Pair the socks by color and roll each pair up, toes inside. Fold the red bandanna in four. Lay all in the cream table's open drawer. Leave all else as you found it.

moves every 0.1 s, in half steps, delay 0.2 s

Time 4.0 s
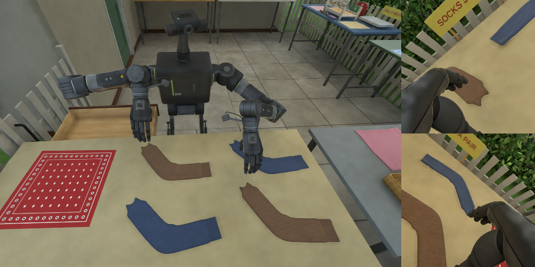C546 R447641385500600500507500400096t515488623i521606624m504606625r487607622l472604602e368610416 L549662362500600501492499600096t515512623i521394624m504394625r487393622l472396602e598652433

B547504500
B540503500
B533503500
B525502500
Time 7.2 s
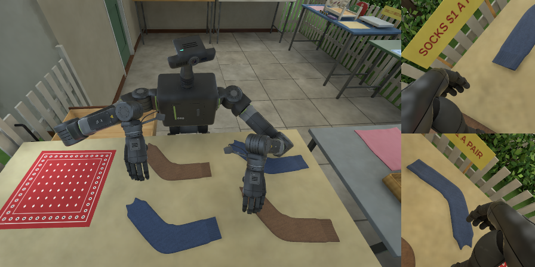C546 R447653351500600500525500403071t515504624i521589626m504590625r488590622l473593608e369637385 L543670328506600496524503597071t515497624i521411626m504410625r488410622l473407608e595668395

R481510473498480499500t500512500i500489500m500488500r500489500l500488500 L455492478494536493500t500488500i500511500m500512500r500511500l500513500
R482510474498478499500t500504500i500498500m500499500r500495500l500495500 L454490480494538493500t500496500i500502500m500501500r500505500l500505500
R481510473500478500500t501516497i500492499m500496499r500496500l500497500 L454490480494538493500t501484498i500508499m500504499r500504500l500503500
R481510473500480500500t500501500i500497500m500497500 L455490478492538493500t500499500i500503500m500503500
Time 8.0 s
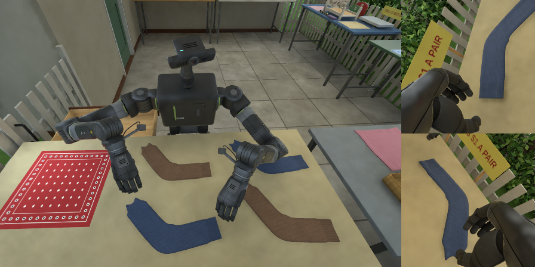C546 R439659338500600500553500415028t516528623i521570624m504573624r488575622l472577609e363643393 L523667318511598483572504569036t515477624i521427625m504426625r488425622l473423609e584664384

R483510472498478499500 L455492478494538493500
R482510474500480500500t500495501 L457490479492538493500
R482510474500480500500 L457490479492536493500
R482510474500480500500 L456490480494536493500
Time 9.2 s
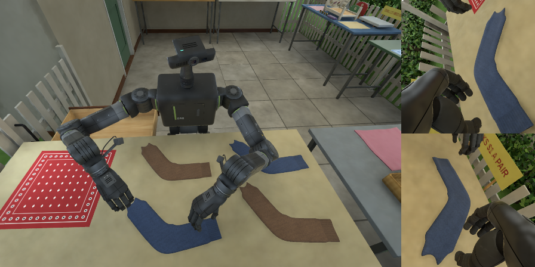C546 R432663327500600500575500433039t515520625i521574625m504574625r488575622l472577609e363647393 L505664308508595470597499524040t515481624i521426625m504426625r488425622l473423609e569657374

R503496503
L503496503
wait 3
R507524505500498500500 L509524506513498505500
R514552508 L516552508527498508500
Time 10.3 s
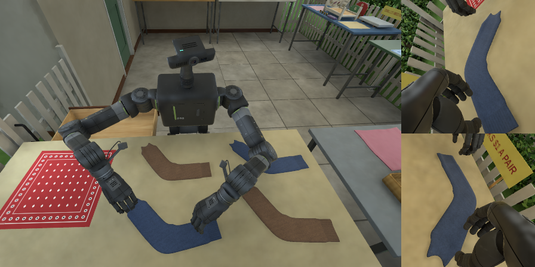C546 R434676328499600501576501435039t515520625i521574625m504574625r488575622l472577609e363650394 L509676310503599490596500527040t515481624i521426625m504426625r488425622l473423609e569662376

R507536505 L509536506512500503500
R503526503 L503524503504500501500
R501518503 L501520503
R501516503 L504518501
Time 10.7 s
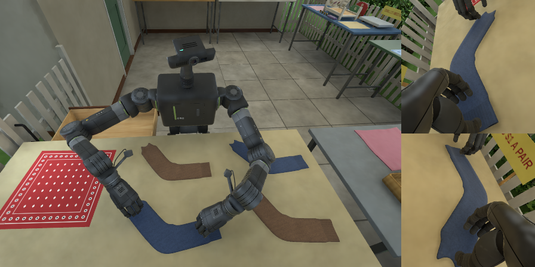C546 R436685329500600501577501436039t515520625i521574625m504574625r488575622l472577609e362653396 L510684312500600500596500528040t515481624i521426625m504426625r488425622l473423609e569666377

hold
R502502501 L501502503
hold
L501498503
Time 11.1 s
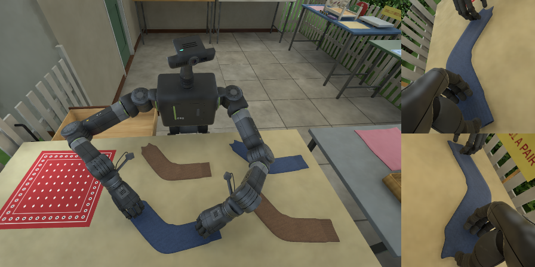C546 R436687329500600500577500436039t515520625i521574625m504574625r488575622l472577609e362654396 L510687312500600500596500528040t515481624i521426625m504426625r488425622l473423609e569667378

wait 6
R501500503 L503500503
R502504501 L503504503
R502504501 L502504501
hold
R501498503
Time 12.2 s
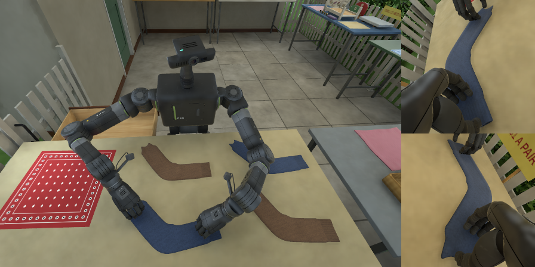C546 R436688329500600501577501436039t515520625i521574625m504574625r488575622l472577609e362655396 L510688312500600500596500528040t515481624i521426625m504426625r488425622l473423609e569668378

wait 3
R501502503 L501502503
R501506503 L501506503
hold
hold
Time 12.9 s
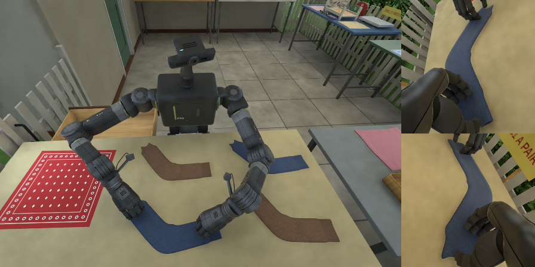C546 R436689329500600501577501436039t515520625i521574625m504574625r488575622l472577609e362655397 L510689312500600500596500528040t515481624i521426625m504426625r488425622l473423609e569668378

hold
R502502501 L503504503
R502504501 L501506503
Rm500501500 L502506501
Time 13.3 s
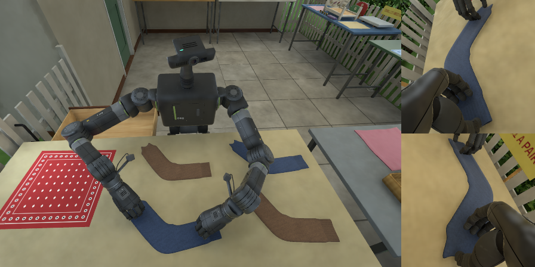C546 R436689329500600500577500436039t515520625i521574625m504574625r488575622l472577609e362655397 L510689312500600500596500528040t515481624i521426625m504426625r488425622l473423609e569669378

L502504501
hold
Lt500500501i500501500
Ri500500501
hold
Lm500499500
Rt500505500i500495500m500496501r500495500l500495500 Lt500494500i500504500m500505500r500505500l500505500
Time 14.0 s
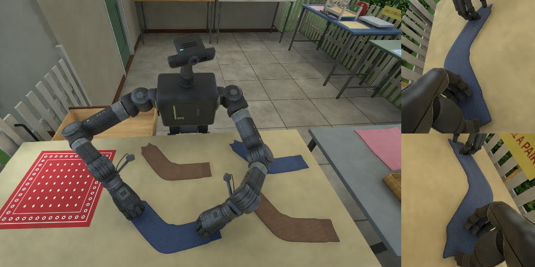C546 R436689329500600500577500436039t515520625i521573626m504574625r488575622l472577609e362655397 L510689312500600500596500528039t515480625i521426625m504426625r488425622l473423609e569669378

Ri500494500
Rt500505500i500493500m500495500r500495500l500495500 Li500504500m500505500r500505500l500505500
Rt500505500i500493500m500494500r500495500l500495500 Lt500494499i500504500m500505500r500505500l500505500
Rt500504500i500493500m500494500r500495500l500495500 Lt500494499i500504500m500505500r500505500l500505500
Rt500504500i500492499m500495500r500495500l500495500 Lt500495500i500504500m500505500r500505500l500505500
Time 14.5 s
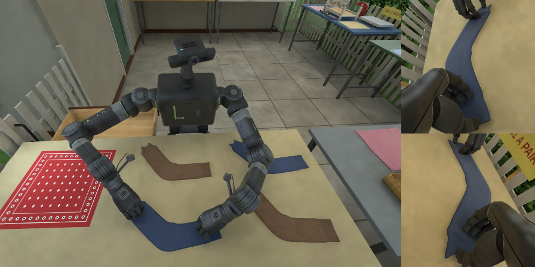C546 R436689328500600500577500436027t515526625i521567626m504568626r488569622l472570609e362655397 L510689312500600500596500528030t515476625i521431625m504432625r488432622l472429609e569668378

Rt500505500i500492500m500494500r500495500l500495500 Lt500496500i500504500m500505500r500505500l500505500
Ri500493500m500494500r500495500l500495500 Lt500496500i500504500m500505500r500505500l500505500
Rt500505500i500493500m500494500r500495500l500495500 Lt500495500i500505500m500505500r500505500l500505500
Rt500505500i500492499m500494499r500495500l500495500 Li500505500m500505500r500505500l500505500
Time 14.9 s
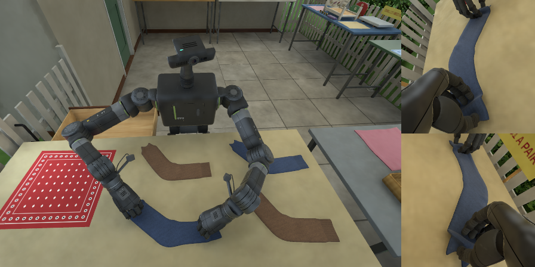C546 R436689328500600500577500436014t515531625i521559626m504561626r488562622l472564609e362655397 L510689312499600500596501528020t515471624i521436625m504437625r488438622l472436609e569669378

Rt500505500i500492499m500494500r500495500l500495500 Lt500495500i500505500m500506500r500505500l500505500
Rt500505500i500493499m500494500r500494500l500495500 Lt501495500i500505500m500506500r500505500l500505500
Rt499506500i500493499m500495500r500494500l501495500 Lt501495500i500505500m500506500r500505500l500505500
Rt499506499m500494499r500494500l501495500 Lt500495500i500506500m500506500r500505500l500505500
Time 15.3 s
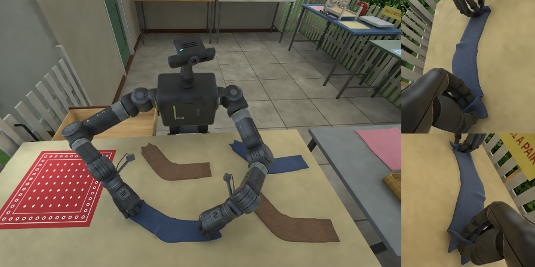C546 R436689329500600500577500436004t516536625i521553626m504556626r488557622l472558609e362655397 L510689312499600500596501528010t514467625i521441625m504442626r488444622l472442609e569669378

Rt500508499m500494499r500494500l500495500 Lt500495500i500506500m500506499r500506500l500505500
Rt500509498m500498499l500495500 Lt500494499i500506499m500507499r500506500l500505500
Rt501516495i499491497m500496498l500496500 Lt500493499i500507498m500507499
Rt502524491i498487495m501494497 Lt500494499i500504499m500502499
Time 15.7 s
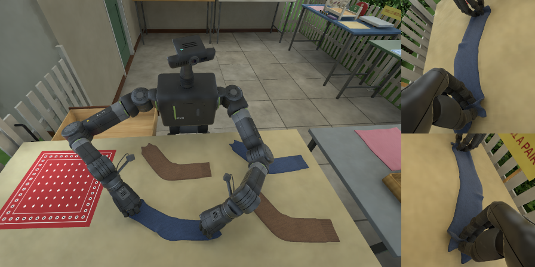C546 R436689329500600500577500436000t515537626i522551626m504552626r487549622l472552609e362655397 L510689312499600500596501528001t515463625i521446626m504447626r487450622l472448609e569669378

Rt502525490i498486495m501493497 Lt501488496i499507497m500503497l501501500
Ri498486494 Lt502480493i499512496m501506497
Lt503476490i499514494m501508496
Rm500493497r500499500
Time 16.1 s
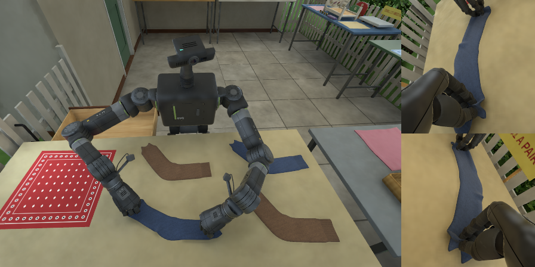C546 R436689329500600500577500436000t515538626i522551626m504552626r488548622l472549609e362655397 L510689312499600500596501528000t515462625i521447626m504448626r488453622l472451609e569669378

Rt502525490
Li497514495
hold
hold
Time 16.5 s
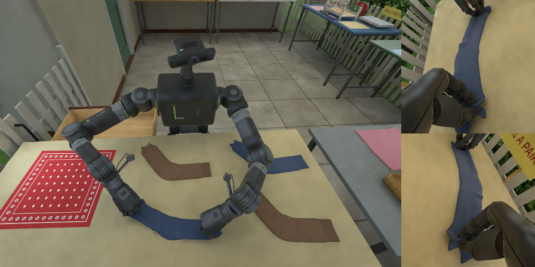C546 R436689329500600500577500436000t515539625i523551626m504552626r488547622l472549609e362655397 L510689311499600500596501528000t516461625i523447626m504448626r488453622l473451609e569669378

hold
hold
R502482501 L502484501499500497500
R502462501 L497462501494500498500
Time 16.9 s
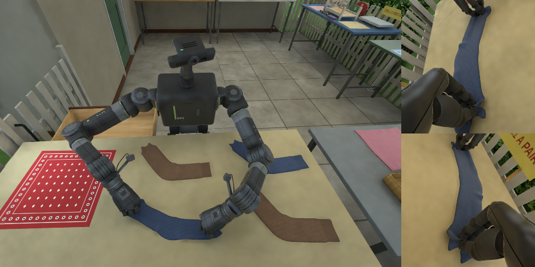C546 R436689329500600500577500436000t515539625i523551626m504551626r488547622l472549609e362655397 L510689312499600500596501528000t515461625i520447626m504448626r488453622l473451609e569669378

R495442502499502502500 L487442501490502498500
R484436509499504502500 L473434502490504498500
R469432513500508500500 L452430501488508497500
R455432516500510500500 L436432498488510497500
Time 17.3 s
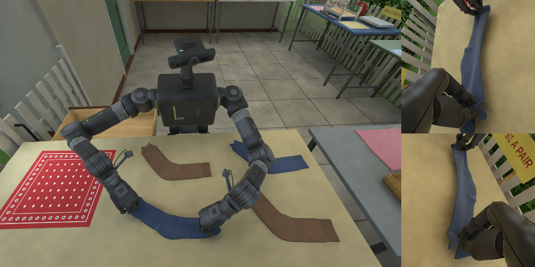C546 R434680329499600500576501435000t515539625i523552626m504551625r488547622l472549609e362652396 L507679311501600495596501526000t515461625i520447626m504448626r488453622l473451609e568664376

R446440522500512500500 L425442498486512499500
R442454522500514500500 L422454497484514498500
R435468524500516500500 L413470496482516497500
R432478525500516500500 L407480495482516497500e441474485
